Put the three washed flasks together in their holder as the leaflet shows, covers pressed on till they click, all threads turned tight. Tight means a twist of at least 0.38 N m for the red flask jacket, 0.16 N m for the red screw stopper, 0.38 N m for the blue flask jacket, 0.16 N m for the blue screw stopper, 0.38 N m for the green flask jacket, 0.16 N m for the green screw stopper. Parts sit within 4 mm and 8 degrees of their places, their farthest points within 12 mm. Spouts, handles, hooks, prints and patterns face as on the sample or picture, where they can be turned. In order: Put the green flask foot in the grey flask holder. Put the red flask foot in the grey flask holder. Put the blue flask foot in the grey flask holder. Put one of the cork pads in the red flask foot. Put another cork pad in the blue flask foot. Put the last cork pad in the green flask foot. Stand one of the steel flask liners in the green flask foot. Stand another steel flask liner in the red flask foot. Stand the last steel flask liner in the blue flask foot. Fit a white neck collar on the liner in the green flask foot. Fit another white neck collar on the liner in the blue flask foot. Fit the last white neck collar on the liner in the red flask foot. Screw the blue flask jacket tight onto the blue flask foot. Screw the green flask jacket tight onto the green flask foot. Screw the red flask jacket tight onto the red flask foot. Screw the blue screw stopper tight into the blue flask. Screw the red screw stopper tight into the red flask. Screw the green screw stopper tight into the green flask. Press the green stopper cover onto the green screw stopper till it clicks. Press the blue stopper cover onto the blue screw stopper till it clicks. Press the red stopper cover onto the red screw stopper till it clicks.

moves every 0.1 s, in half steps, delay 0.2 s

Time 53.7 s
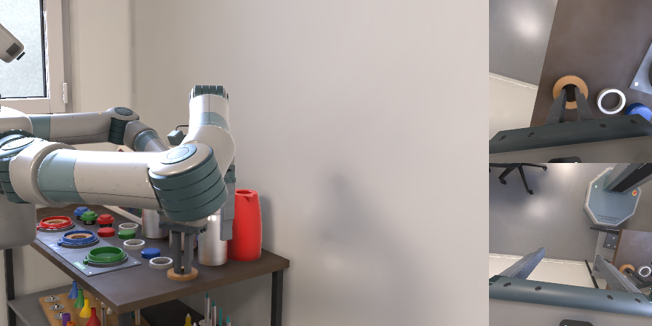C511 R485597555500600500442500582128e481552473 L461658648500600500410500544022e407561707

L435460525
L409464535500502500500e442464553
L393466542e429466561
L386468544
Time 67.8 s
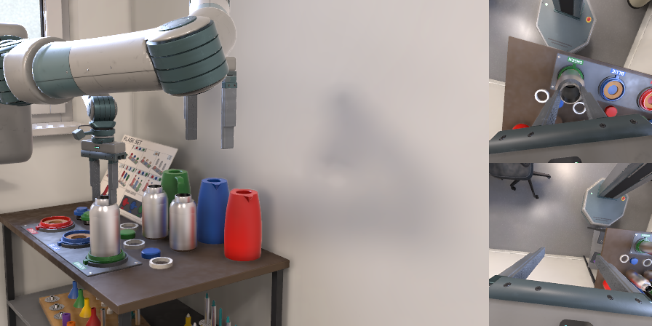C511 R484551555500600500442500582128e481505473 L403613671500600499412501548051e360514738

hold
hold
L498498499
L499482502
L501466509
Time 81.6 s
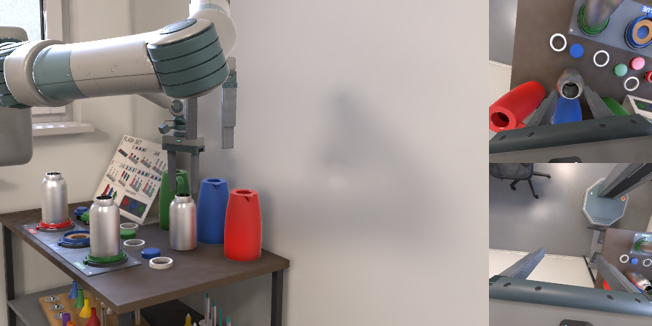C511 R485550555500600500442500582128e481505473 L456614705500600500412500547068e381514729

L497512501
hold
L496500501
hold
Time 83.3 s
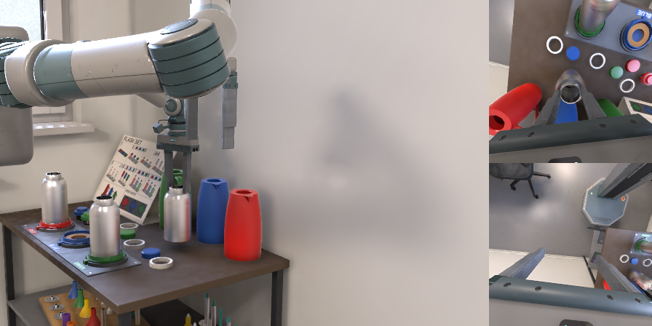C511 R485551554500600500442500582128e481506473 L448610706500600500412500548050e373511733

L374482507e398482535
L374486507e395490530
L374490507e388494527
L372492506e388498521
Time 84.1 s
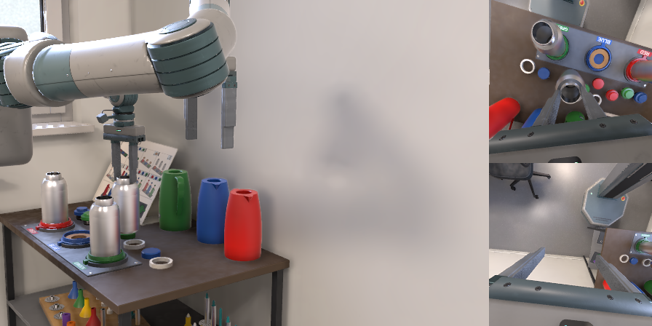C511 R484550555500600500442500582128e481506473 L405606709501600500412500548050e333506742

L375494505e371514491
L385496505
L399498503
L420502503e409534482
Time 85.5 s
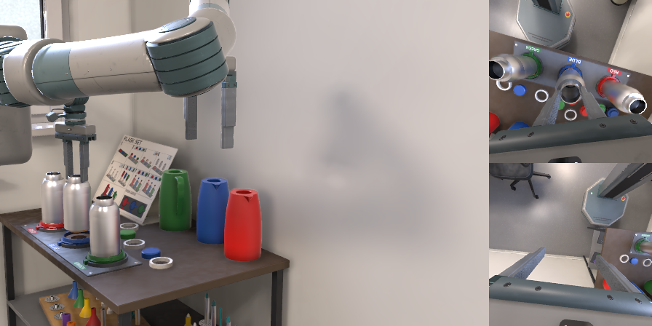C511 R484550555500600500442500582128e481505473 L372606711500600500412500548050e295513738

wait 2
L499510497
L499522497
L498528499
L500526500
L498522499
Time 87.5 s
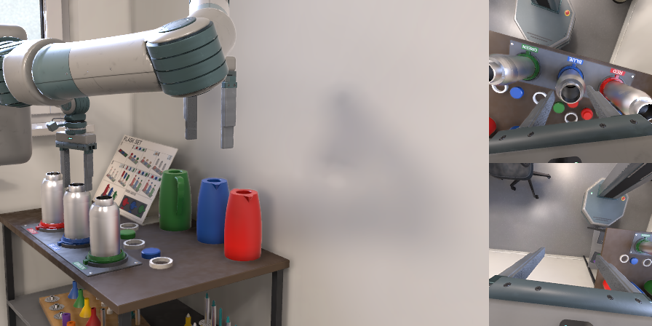C511 R484550555500600500442500582128e481505473 L372612711500600500412500548081e297515739

L532430478500516500500
L561444461500524500500e580466519
L588468445500532500500e628468523
L604498436500538500500e661474520
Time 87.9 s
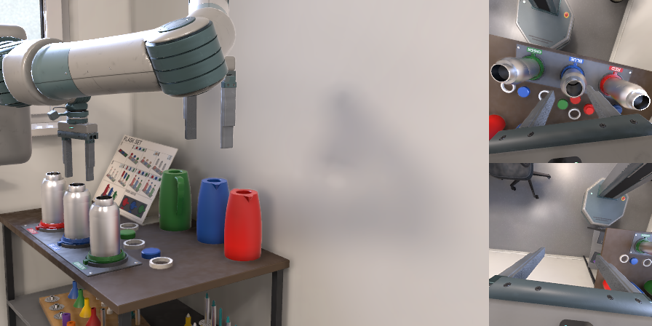C511 R484550555500600500442500582128e481505473 L377602708500600500417500555081e302511740

L609516434500540500500
L608526431500542500500
L606534432500544500500
L606536432499548497500
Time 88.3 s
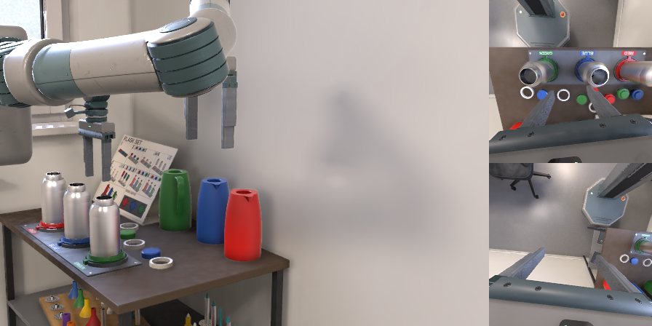C511 R485551555500600500442500582128e481505473 L396604697499600500432499573081e330508743

L605538434499548497500e646518473
L605540434499548497500e643518463
L604542436499548497500e637518457
L600548436499548497500e626528452
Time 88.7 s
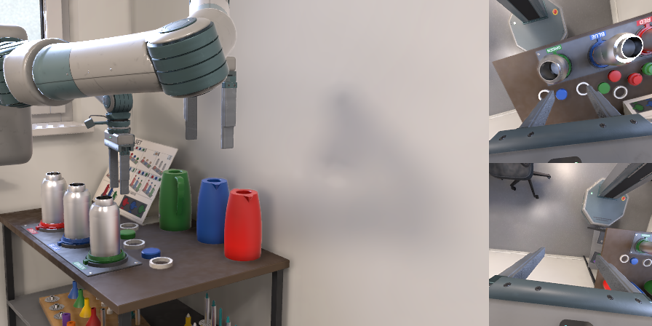C511 R484551555500600500442500582128e481506473 L415610685499600500455500589081e357511739

L597556440501548498500
L589570443501546498500
L582582449501546498500
L566596458499542497500
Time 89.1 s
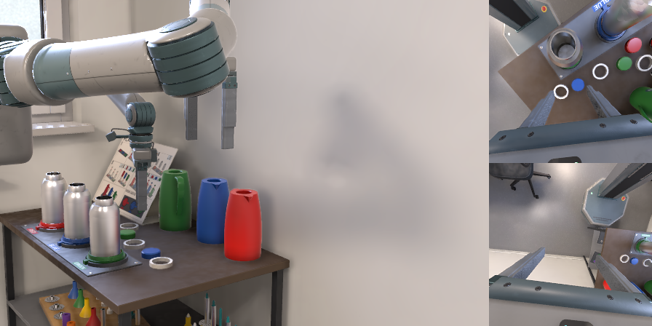C511 R485551554500600500442500582128e481505473 L432620674499600500483500599081e379517729

L552606468499540497500
L533608480499534497500e542572460
L517602489501528498500e529564468
L505582498501520498500e517552476
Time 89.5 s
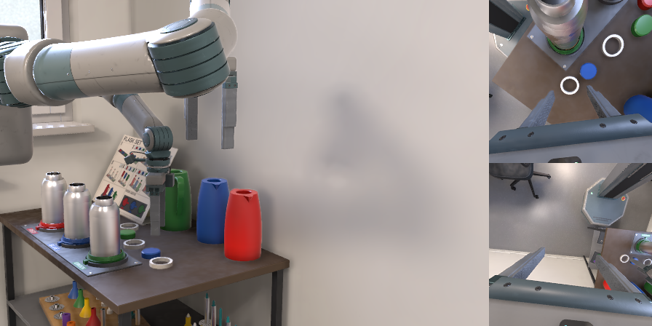C511 R485551554500600500442500582128e481505473 L443638668499600500508500600081e391529721

L500560500501514498500e507538486
L499532502
hold
hold
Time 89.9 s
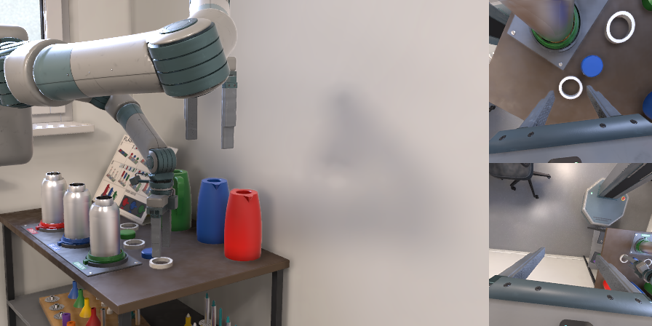C511 R485551555500600500442500582128e481505473 L444650667500600500518500598081e393537717

L496498501500500500500
hold
L497500501
L497510501
L497522501
L496530501
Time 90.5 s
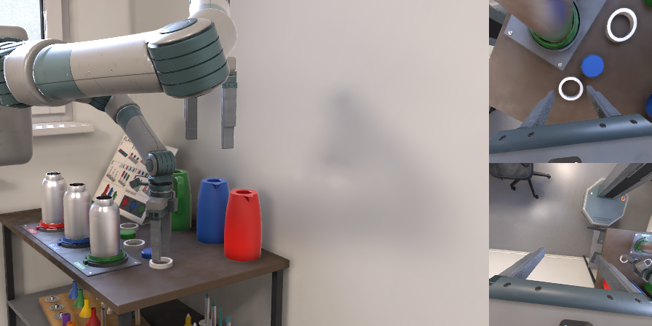C511 R485551554500600500442500582128e481505473 L444651667500600500518500598081e393537717

L496532501
L496528499
L498520499
hold
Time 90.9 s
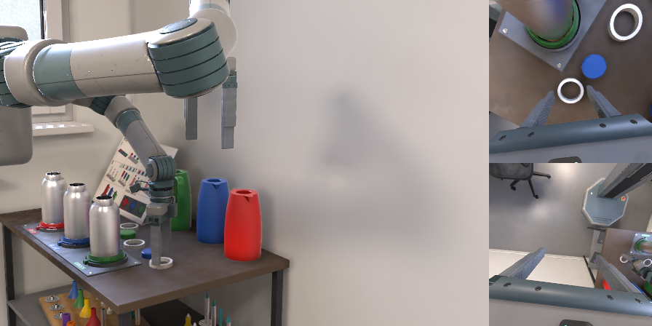C511 R485551555500600500442500582128e481506473 L444656667499600500518500598081e393541716

hold
hold
hold
L497498501500500500460
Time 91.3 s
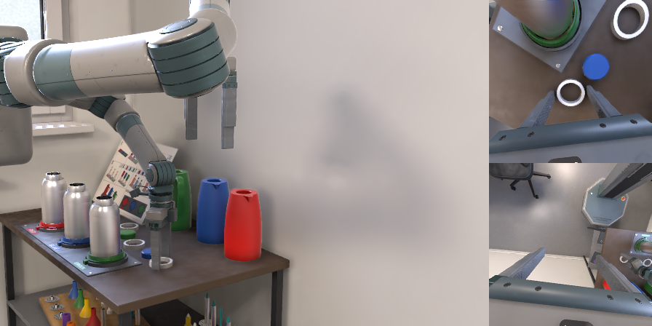C511 R485551555500600500442500582128e481505473 L444658667500600500518500598081e393542716

L497498501500500500460
L497498501500500500460
L498498499500500500490
L498490499501500498490
L498472499501500498490
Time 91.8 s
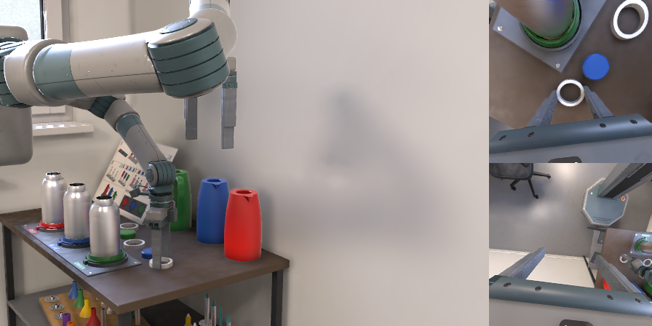C511 R485551555500600500442500582128e481505473 L444658667500600500518500598065e393542716

L497444501
L497418501e498444516
L497396501e497426520
L497380501e494414521
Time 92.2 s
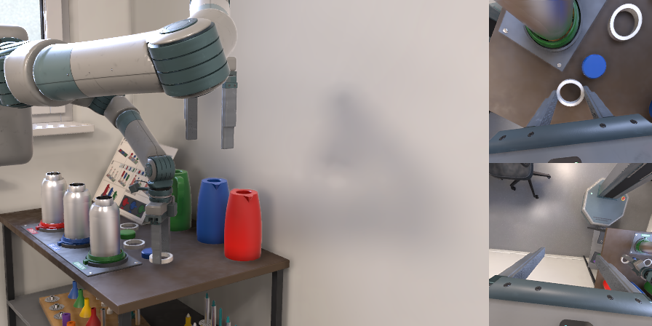C511 R485551555500600500442500582128e481505473 L444650667501600500518499598065e392537718

L496370501
L491364501
L478366503
L461372503e465414526
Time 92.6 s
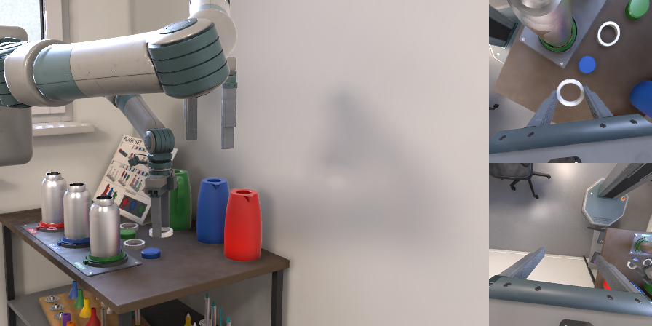C511 R485551554500600500442500582128e481506473 L444629667501600500518499598065e391522722

L434388506e450422531
L408410507e435434538
L386438509e423454542
L372464513
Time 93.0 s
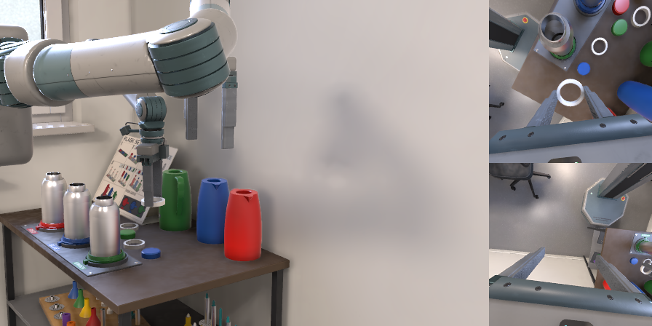C511 R485551554500600500442500582128e481506473 L434608668501600500518499598065e382508727

L370484512
L381496510
L401502509
L423508506
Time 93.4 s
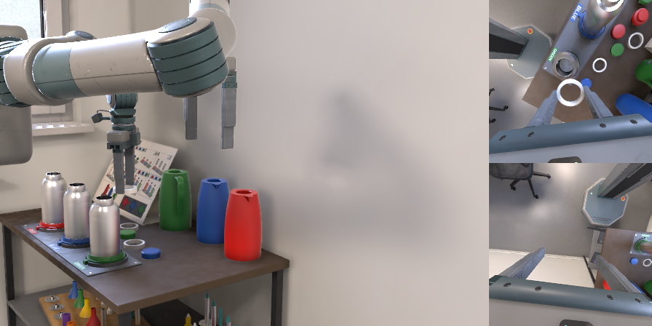C511 R484550555500600500442500582128e481505473 L413604670501600500518499598065e367505735

L449508505499500502500
L472504500
hold
hold
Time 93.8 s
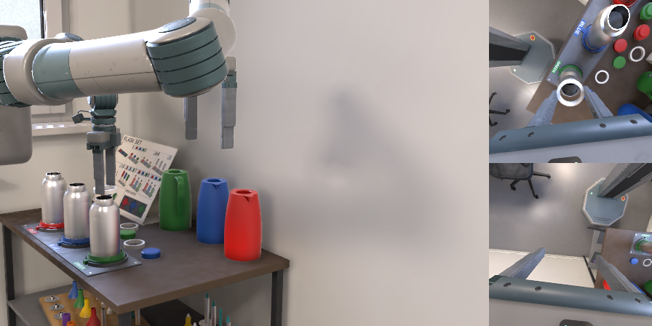C511 R484550555500600500442500582128e481505473 L403605671500600500518500598065e360507737

hold
L498510499
L497522501
L496528501
L496524501
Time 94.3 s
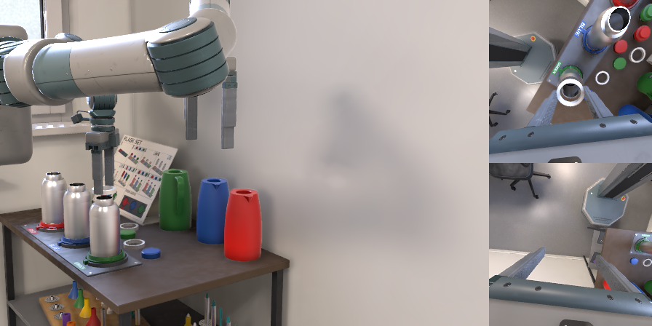C511 R484551555500600500442500582128e481505473 L403606671500600500518500598065e360508737

L497522501
L498524499e506510500
L498522499e507512498
L498518499
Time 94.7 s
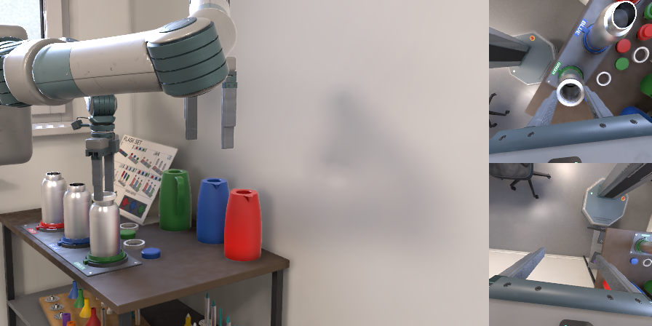C511 R484551555500600500442500582128e481505473 L402610671500600500518500598065e361511737

hold
hold
hold
hold
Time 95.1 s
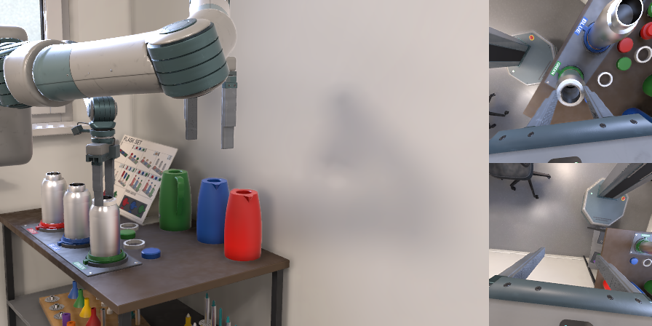C511 R484550555500600500442500582128e481506473 L402614671500600500518500598065e361513737

hold
L497500501500500500516
hold
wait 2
L498488499
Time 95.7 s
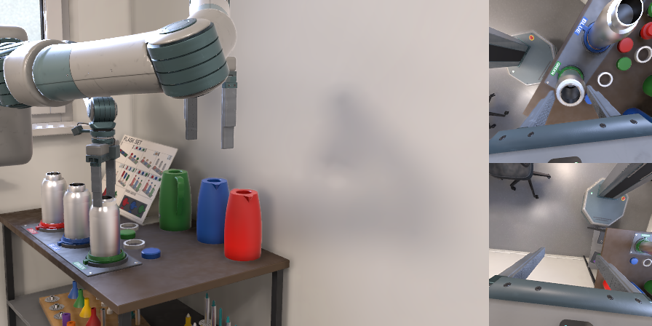C511 R484551555500600500442500582128e481506473 L402614671500600500518500598081e361513737

L497472501
L505456517
L514452543
L526456575
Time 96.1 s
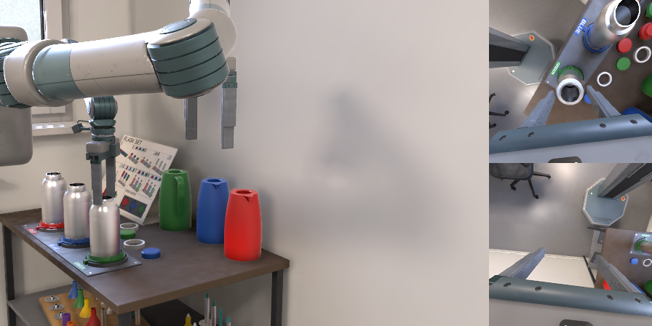C511 R485551555500600500442500582128e481506473 L403610672500600500518500598081e360510738

L536468600e439466514
L543484616e444478514
L545500623e459492508
L541528615
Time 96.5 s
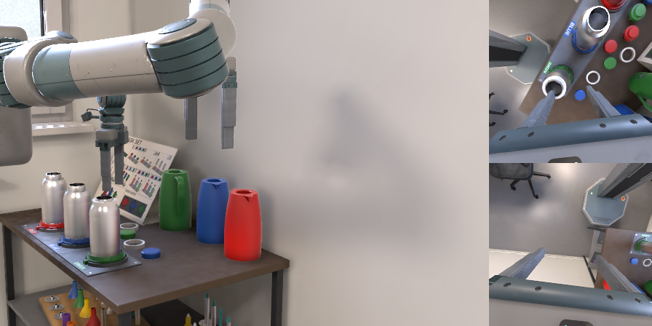C511 R484550555500600500442500582128e481506473 L409604687500600500518500598081e350504740

L535560598
L524590573
Re503500503 L515614546e524564498
L506628524e530570494
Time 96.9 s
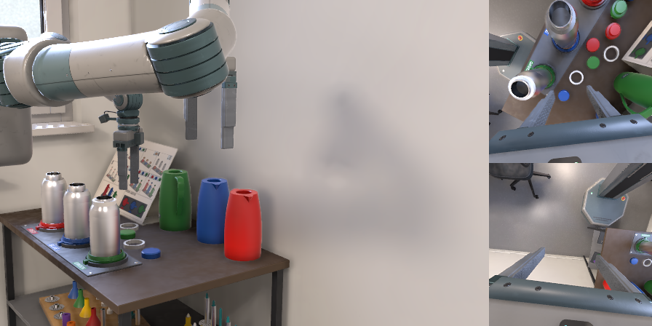C511 R484551555500600500442500582128e481506473 L416612705499600499518501598081e347509741

L501632509e532574493
L499628502e534578489
L496616499e530574488
L497596497e526560488
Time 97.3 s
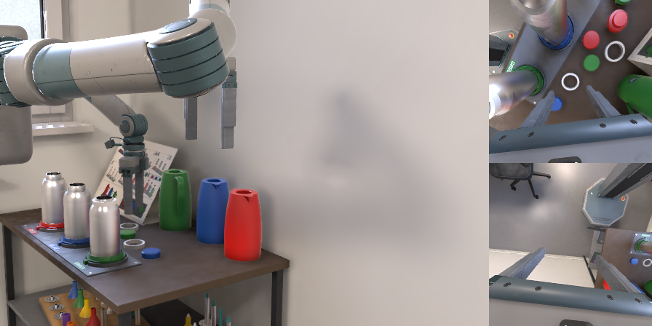C511 R484551555500600500442500582128e481506473 L417635708499600500518501598081e353521740

L499574497
L498548499
hold
L498506499
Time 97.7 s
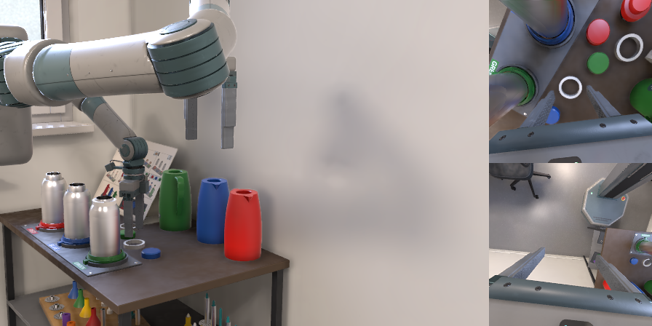C511 R484551555500600500442500582128e481506473 L417650708499600500518500598081e356530738

hold
hold
L498510499
L498522499
L498532499
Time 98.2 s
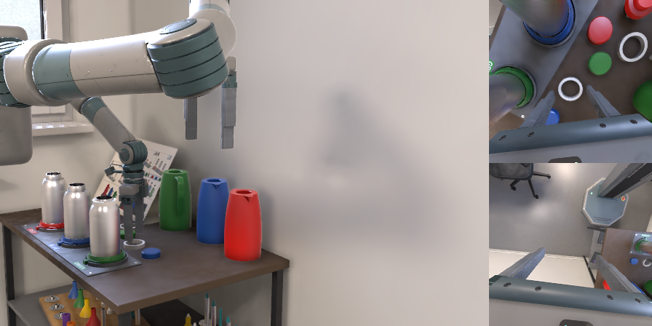C511 R484550555500600500442500582128e481506473 L417651708500600500518500598081e356531738

L498532499
L498528499
L498520499
hold
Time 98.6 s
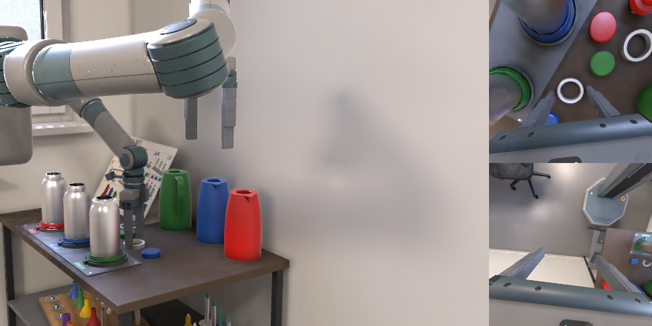C511 R484551555500600500442500582128e481506473 L417656708500600500518500598081e358535737

hold
hold
L498500499500502500460
L498500499500502500460
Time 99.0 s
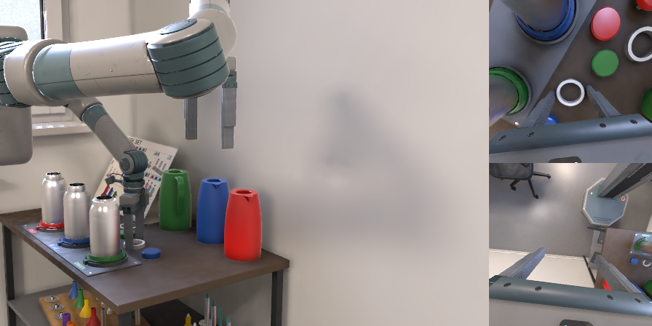C511 R484551555500600500442500582128e481506473 L417658708500600500518500598081e358536736

L498500499500500500460
L496500499500500500490
L496496501500500500490
L496482501500500500490
L497460501e495472507
